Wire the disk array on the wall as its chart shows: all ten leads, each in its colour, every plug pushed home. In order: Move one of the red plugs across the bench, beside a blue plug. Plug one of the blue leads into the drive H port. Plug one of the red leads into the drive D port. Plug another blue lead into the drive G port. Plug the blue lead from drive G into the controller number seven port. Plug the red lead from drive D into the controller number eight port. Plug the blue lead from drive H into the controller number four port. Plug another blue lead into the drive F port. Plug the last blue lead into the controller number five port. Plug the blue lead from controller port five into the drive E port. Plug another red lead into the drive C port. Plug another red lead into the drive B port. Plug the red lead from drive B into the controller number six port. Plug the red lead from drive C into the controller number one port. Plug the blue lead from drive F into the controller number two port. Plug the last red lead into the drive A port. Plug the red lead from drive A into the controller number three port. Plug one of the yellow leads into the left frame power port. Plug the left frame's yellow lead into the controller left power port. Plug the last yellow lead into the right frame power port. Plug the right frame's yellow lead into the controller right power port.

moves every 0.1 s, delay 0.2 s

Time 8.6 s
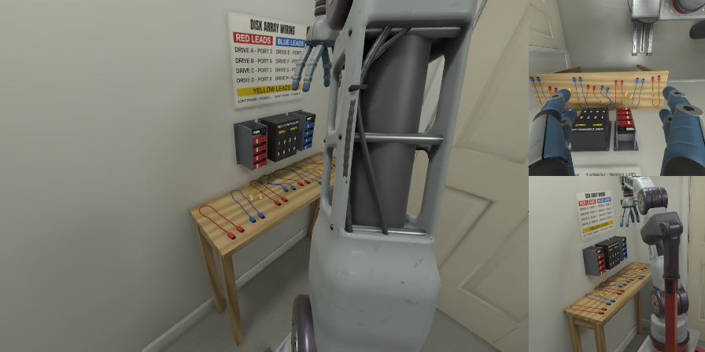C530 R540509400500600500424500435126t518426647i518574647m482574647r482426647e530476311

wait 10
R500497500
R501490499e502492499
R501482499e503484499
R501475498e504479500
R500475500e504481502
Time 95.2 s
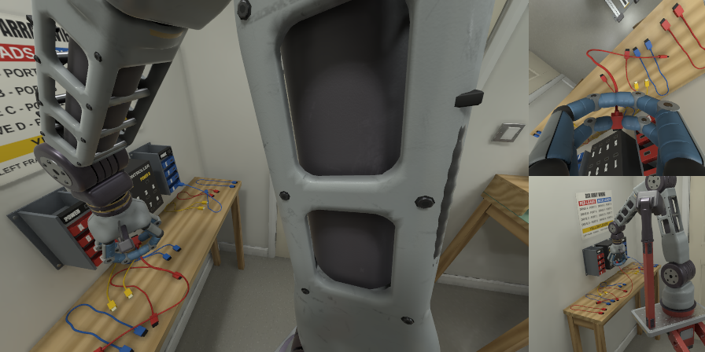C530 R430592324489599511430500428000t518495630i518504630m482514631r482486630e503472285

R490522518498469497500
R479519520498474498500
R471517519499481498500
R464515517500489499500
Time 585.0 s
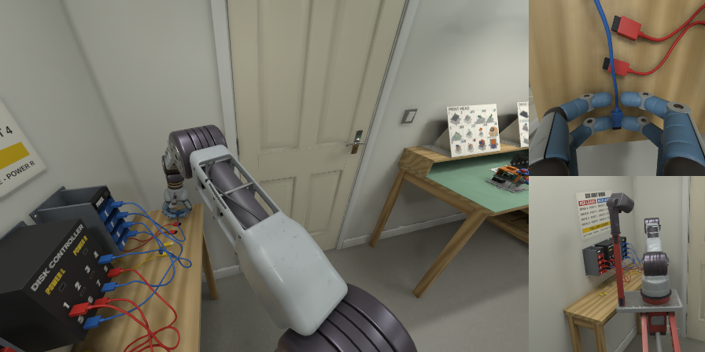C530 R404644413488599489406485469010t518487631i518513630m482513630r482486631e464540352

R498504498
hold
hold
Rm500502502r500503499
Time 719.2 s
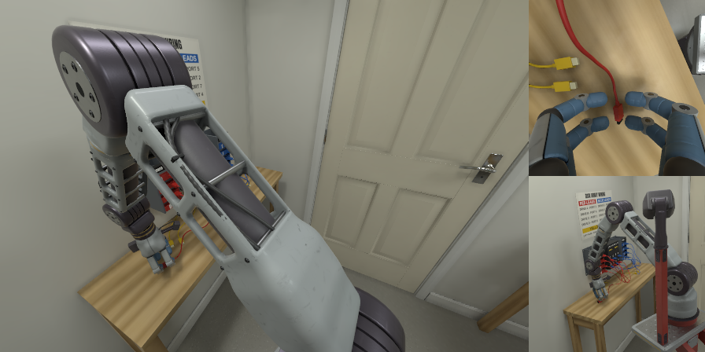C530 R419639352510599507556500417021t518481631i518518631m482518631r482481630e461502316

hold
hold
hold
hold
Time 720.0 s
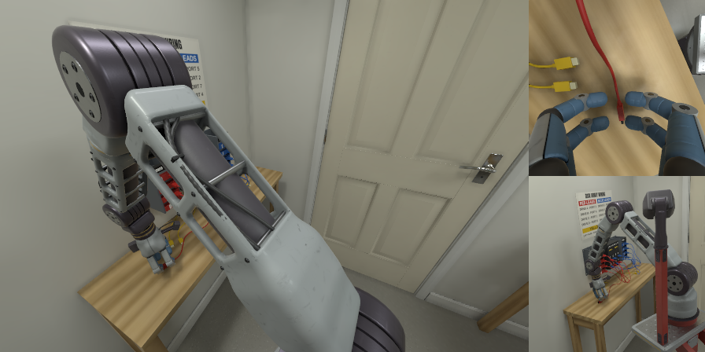C530 R419639352510599507556500417021t518481631i518518631m482518631r482481630e461502316

hold
hold
hold
R503501500504499503500t500503500i500498500m500497500r500502500
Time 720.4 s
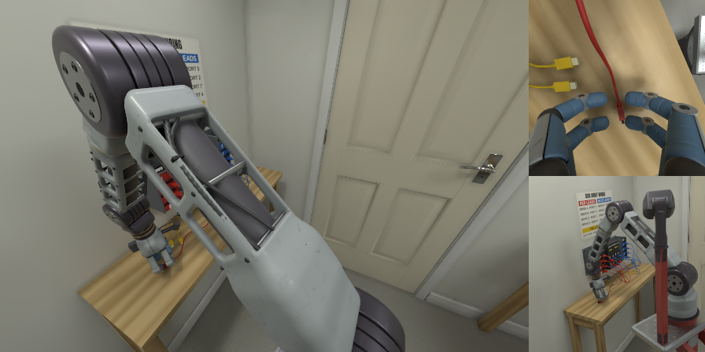C530 R419639352510599507556500417021t518481631i518518631m482518631r482481630e461502316

R505502500507498505500t500502499i500498499m500498499
R506504500508497506500t500504498i500494498m500494498r500505498
R504507500507497505500t500502500i500498500m500499500r500502500
R501506500t500502499i500497499m500497499r500503499
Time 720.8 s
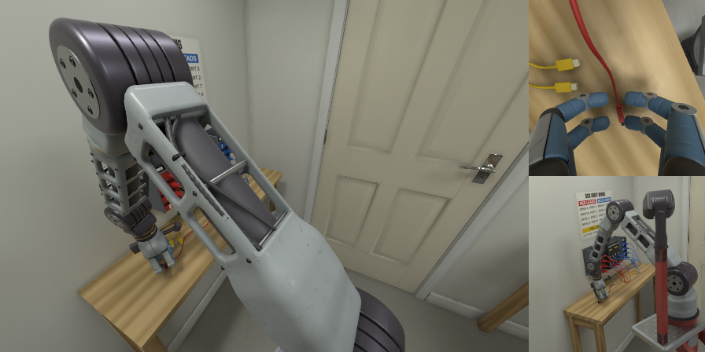C530 R420640353506599513557508418018t518483630i518517630m482516630r482483630e463500314

R499504501t500499501i500501501m500501501r500500501
R498502503t500500501
R497501503
R497500503
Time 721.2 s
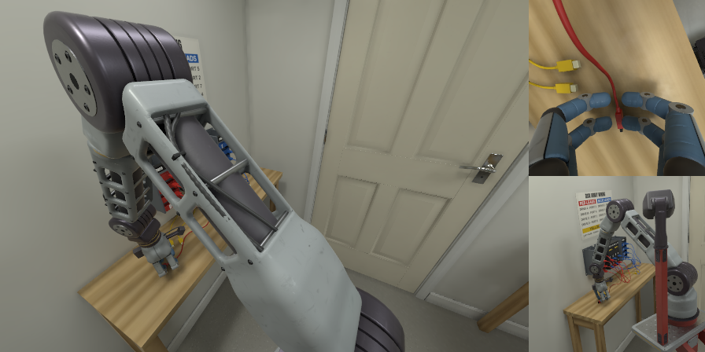C530 R421642353502598518558514420014t518485630i518514630m482514630r482485630e462501314

R497499503
R497499503
R497500503
R497500502
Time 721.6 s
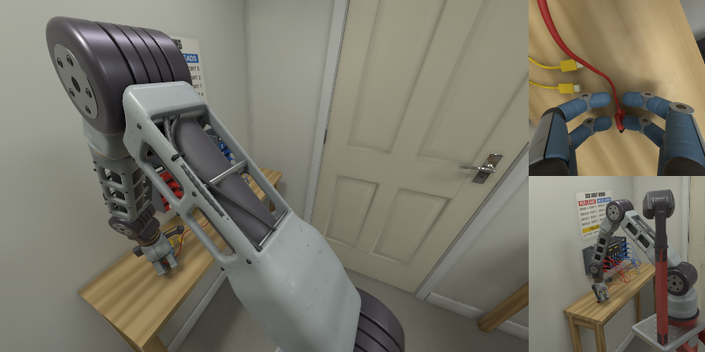C530 R419642354502598518558514420014t518485631i518515630m482515631r482485630e462501314

R497499502
R497500503
R498500503
R498500503
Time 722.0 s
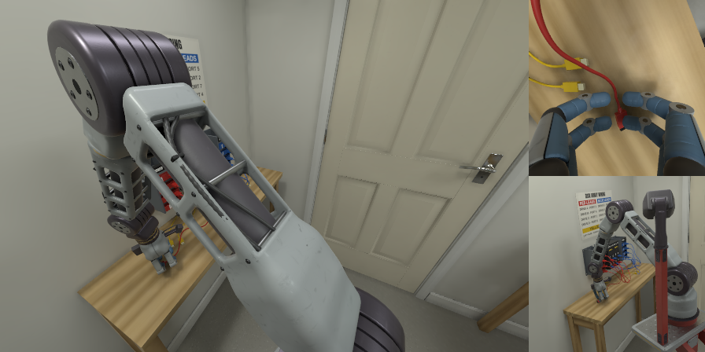C530 R418642355502598518558514420014t518485631i518515630m482515631r482485630e462502315

hold
R499501501
hold
hold
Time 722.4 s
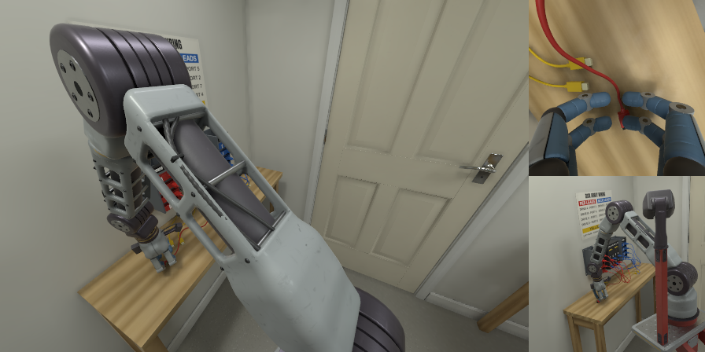C530 R417642356502598518558514420014t518485631i518515630m482515631r482485630e461502315

hold
hold
hold
Rt500504499i500497500m500497500r500503500
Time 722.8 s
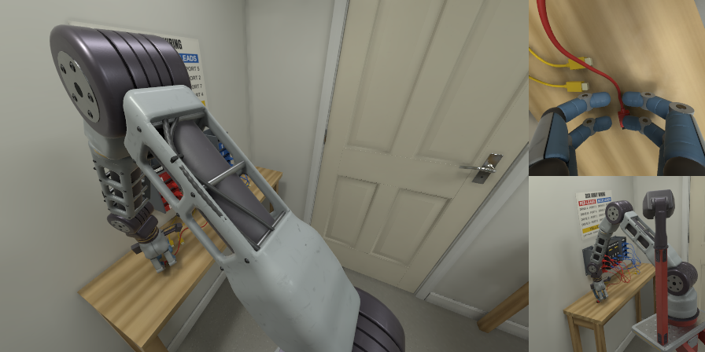C530 R417642356502598518558514420014t518485631i518515630m482515631r482485630e461502315

R500500499t500505499i500495500m500495500r500505500
R500501498500499499500t500505500m500495500
R500502497499499498500t500503500i500495500m500495500r500505500
R501502498498498497500t500503500i500495500m500495500r500505500
R501501498497498497500t500503500i500495500m500495500r500505500
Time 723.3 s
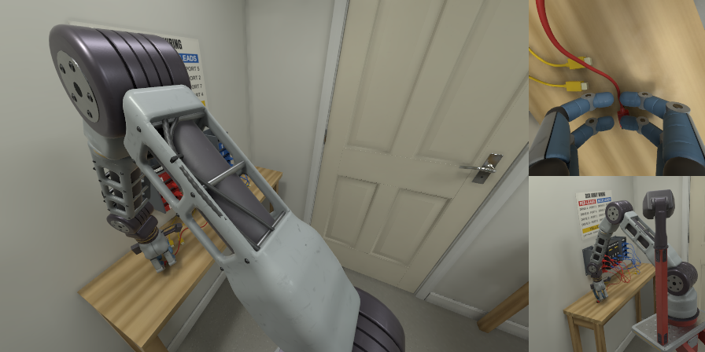C530 R417642356503598518559513420004t518490630i518511630m482510631r482489630e461503315

R502501498497499497500t500504500i500496500m500496500r500504500
R502501499496500497500t500499500i500499500m500499500r500501500
R502502499495501497500t500501499i500496498m500496498r500504498
R501503499495503497500t500502499
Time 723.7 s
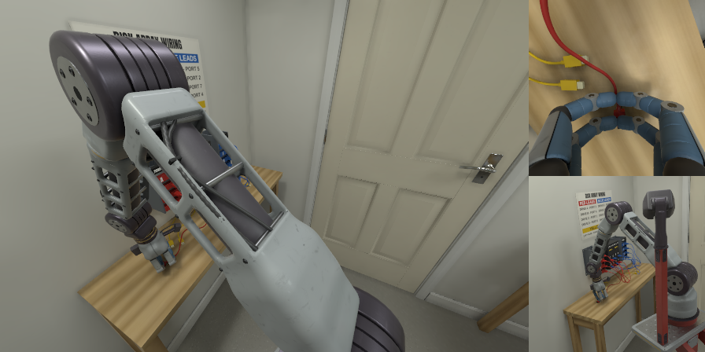C530 R418643355506599514561508421000t518493631i518507631m482506631r482493631e460504316

R500502499496504498500t500504497i500493496m500493496r500507496
Rt500502499i500497498m500496498r500504498
R501502500499502500500
hold
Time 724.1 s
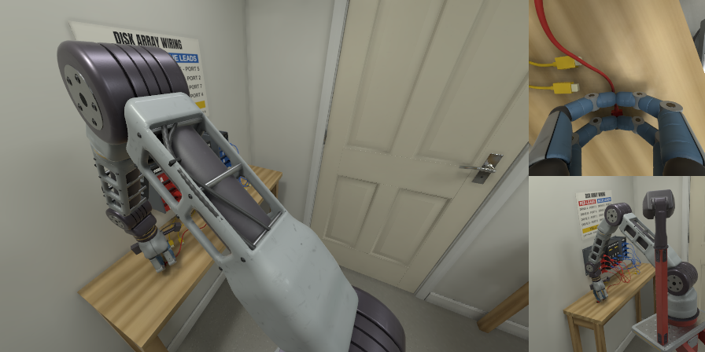C530 R418643354510599508558500419000t518493630i518505630m482506630r482494630e459505318

Rm500497499
R500501500r500503499
Rm500498499
hold
Rr500502499
Rt500501499
Ri500498499m500498499
R501501500500500501500t500500499i500500499m500500499r500500499
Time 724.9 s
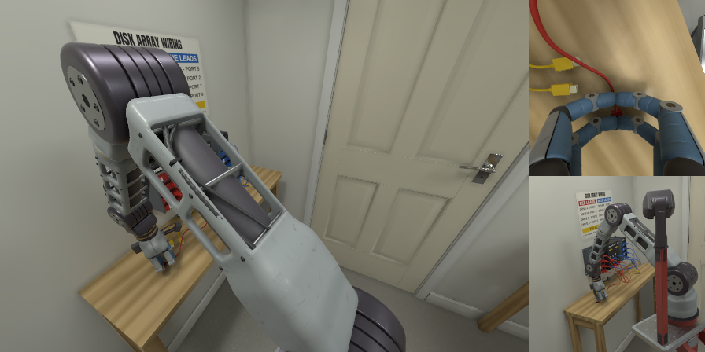C530 R419643354510599507557500418000t518493630i518505630m482506630r482494630e460505318

R501502499499501502500t500497500i500504500m500505500r500496500
Rt500496501i500506501m500507501r500493501
Rt500496500
Rt500498500i500503500m500505502
hold
